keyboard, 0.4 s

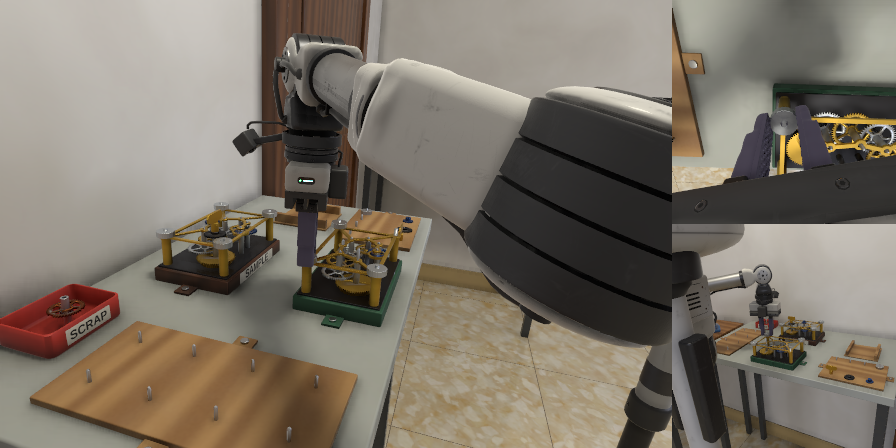R -26 213 501, -1 100 0, 3 0 100, 23. Base. Camera 294, 2 33 94, 100 -6 0

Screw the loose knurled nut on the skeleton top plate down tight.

> s1 e4 x11
